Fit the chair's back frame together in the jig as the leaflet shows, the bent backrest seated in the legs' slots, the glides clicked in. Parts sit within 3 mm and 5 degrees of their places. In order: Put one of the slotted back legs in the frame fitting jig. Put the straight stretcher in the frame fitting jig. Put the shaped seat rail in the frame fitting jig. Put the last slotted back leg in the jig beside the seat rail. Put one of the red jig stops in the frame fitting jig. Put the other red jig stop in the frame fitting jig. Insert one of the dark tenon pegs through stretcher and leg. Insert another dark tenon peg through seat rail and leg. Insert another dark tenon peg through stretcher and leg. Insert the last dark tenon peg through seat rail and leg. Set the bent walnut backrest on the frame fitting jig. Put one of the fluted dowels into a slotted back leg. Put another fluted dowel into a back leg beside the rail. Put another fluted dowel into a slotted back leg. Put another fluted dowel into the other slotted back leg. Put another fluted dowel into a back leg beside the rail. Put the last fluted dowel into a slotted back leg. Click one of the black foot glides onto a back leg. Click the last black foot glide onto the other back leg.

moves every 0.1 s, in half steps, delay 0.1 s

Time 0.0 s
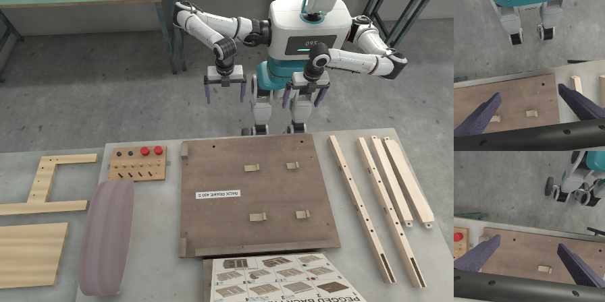C562 R502713428500600500600500505128e461657490 L582718425500600500600500505128e655669433

hold
B504500500
B515500500
B529500500
B542500500
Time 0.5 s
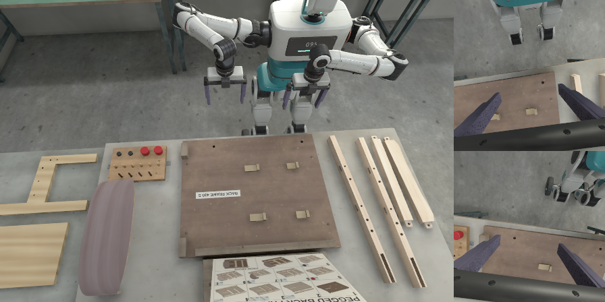C562 R502712424500600500600500505128e461657487 L583718422500600500600500505128e655669431

B551500500
B557500499
B560500499
B558500500
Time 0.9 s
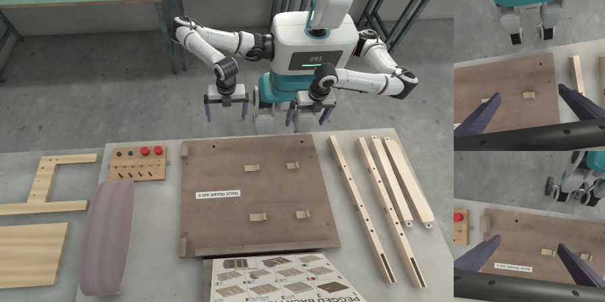C562 R503712401500600500600500505128e462657466 L584718399500600500600500505128e656669409

B552500500
B544500500
B532500500
B518500500
